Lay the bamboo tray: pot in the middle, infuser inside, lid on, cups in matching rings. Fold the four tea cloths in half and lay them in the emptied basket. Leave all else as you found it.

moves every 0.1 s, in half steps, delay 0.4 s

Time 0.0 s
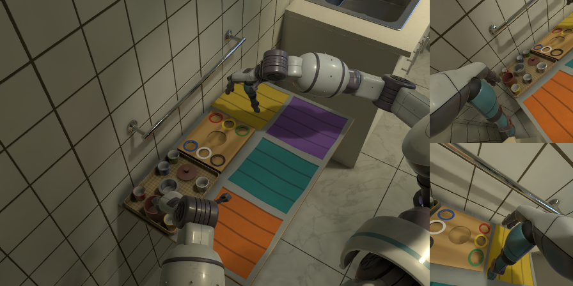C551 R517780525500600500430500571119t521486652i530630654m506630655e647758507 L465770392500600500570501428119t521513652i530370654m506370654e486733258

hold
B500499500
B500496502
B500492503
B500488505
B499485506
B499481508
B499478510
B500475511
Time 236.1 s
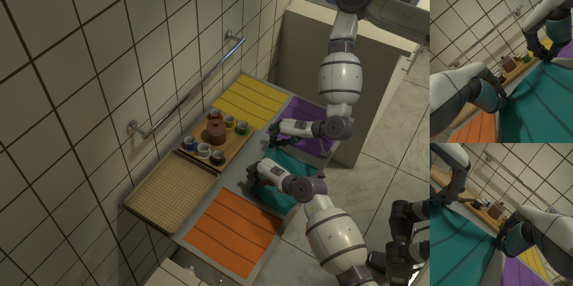C551 R550807495464590524415457532000t522549651i530569653m506569653e611703565 L528806452464590524564543436000t522451652i530432654m506432653e606777315

R492488503510502511500e467454442 L487482508508500511500
R494492503510502513500e467462440 L489486508508500513500
R496498503508500511500e474478449 L493494505508500511500
R500508500505500505500e480490463 L498508500505500507500
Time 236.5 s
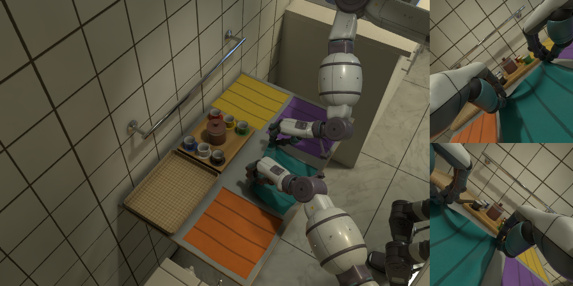C551 R549807496461588526417454531000t522549651i530569653m506569653e609699561 L526805453461588526562546437000t522451652i530432654m506432653e606778315

R504514497e486500474 L504518497
R508522497e487510478 L511528494
R504518497e489510481 L509522493
R507522495e490514485 L511528492
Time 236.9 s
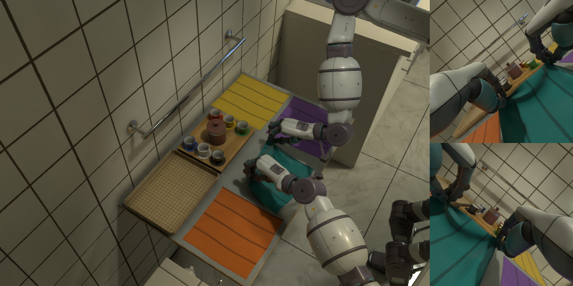C551 R548805496453583531421445528000t522549651i530569653m506569653e602691549 L524802455454583531558555440000t522451652i530432654m506432653e609781316

R505514495497500496500e500516502 L509520493497500496500
R507520495495500493500e507520519 L513524492495500491500
R506518497495500491500e512522528 L511518492495500491500
R508520497495500491500e512524528 L513520494493500491500
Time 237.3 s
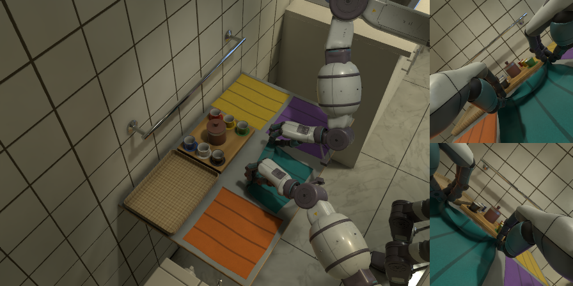C551 R549809496453582532422445528000t522549651i530569653m506569653e600692544 L526807454453582531558556440000t522451652i530432654m506432653e613785316

R506514497495500493500e512518527 L509516493493500493500
R505510495495500495500e512518527 L507512493495500493500
R504508497495500495500e511516523 L505510495
R502504500e508510515 L504504499
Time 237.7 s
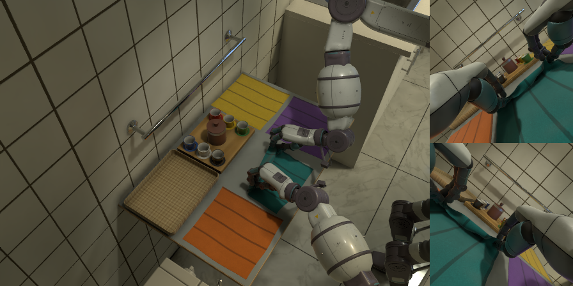C551 R550813495457585530419449529000t522549651i530569653m506569653e600696547 L528811452456585529560552439000t522451652i530432654m506432653e613783314

L502502500500500498500
hold
hold
hold
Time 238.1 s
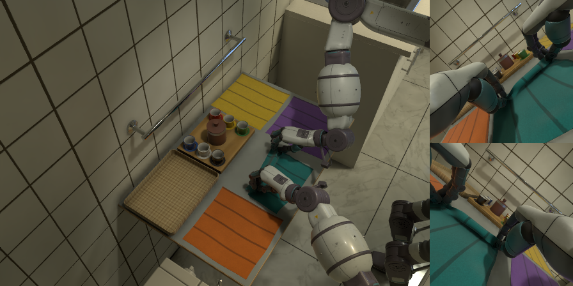C551 R552816494461588527417454531000t522549651i530569653m506569653e603700552 L530814451460588526562547437000t522451652i530432654m506432653e612781313

hold
hold
hold
L498500500
hold
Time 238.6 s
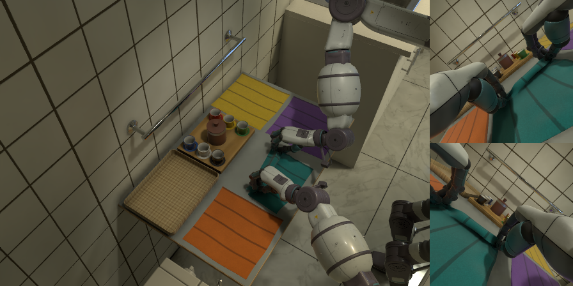C551 R552816494461588527417454531000t522549651i530569653m506569653e603700553 L530815451461588526563546437000t522451652i530432654m506432653e612781313

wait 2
R496500503498500498500 L497500505498500498500
R493500505497500496500 L491500507497500496500
R487500510495500493500 L485500510495500493500
R484502513492500489500 L482500513493502491500
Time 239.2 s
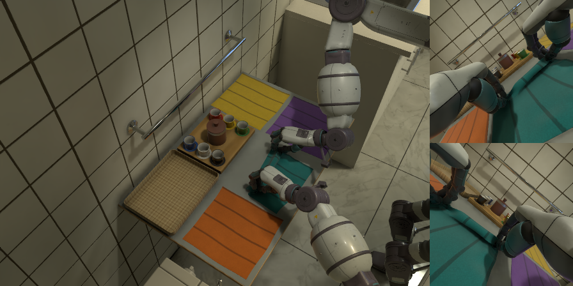C551 R552816494461588527417454531000t522549651i530569653m506569653e603700553 L530815451461588526563546437000t522451652i530432654m506432653e612781313

R480500515492498489500 L478498515492502489500
R480500517490498487500 L476500516492500487500
R480498515488500486500 L478498515490500485500
R482498513487500484500e528496536 L480498515487500484500
